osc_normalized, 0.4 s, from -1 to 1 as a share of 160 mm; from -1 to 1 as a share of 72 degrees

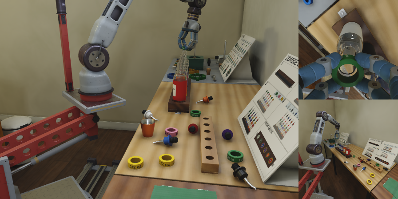R 826 -85 225, -24 4 -97, 17 -98 -9, 16, tips 20 -16 145, 18 16 146, -18 16 145, -18 -17 145. Base. Camera -188 -1155 400, 55 77 -31, 81 -58 -1

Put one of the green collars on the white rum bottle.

[-0.033, 0.006, -0.016, -0.003, -0.012, 0.000, 0.99, -0.004, -0.006, 0.006, 0.003, 0.003, 0.000, 0.000, 0.000, 0.000, 0.003, -0.006, 0.000, 0.000, 0.000, 0.000]
